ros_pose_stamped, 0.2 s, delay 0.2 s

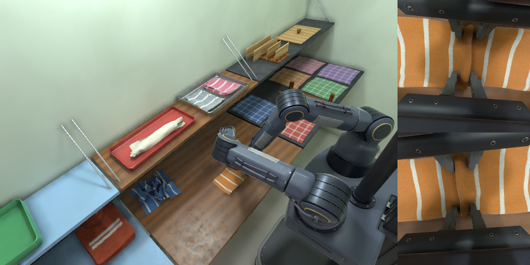R 434 34 15, 17 0 -99, 0 -100 0, 26. L 520 32 16, -17 0 -99, -1 100 0, 26. Base. Camera 50 659 1013, 55 -48 -69, -72 -69 -10
right_pose: {position: {x: 0.4336, y: 0.0343, z: 0.0153}, orientation: {x: 0.996, y: 0.002, z: 0.086, w: 0.000}}
right_gripper: {position: 0.0262}
left_pose: {position: {x: 0.5198, y: 0.0324, z: 0.0157}, orientation: {x: 0.003, y: -0.996, z: 0.001, w: 0.085}}
left_gripper: {position: 0.0263}
base: {forward: 0.0000, left: 0.0000, turn_left: 0.000}

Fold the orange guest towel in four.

right_pose: {position: {x: 0.4337, y: 0.0338, z: 0.0126}, orientation: {x: 0.996, y: 0.003, z: 0.086, w: 0.003}}
right_gripper: {position: 0.0201}
left_pose: {position: {x: 0.5185, y: 0.0335, z: 0.0130}, orientation: {x: 0.003, y: -0.996, z: 0.001, w: 0.086}}
left_gripper: {position: 0.0193}
base: {forward: 0.0000, left: 0.0001, turn_left: 0.000}
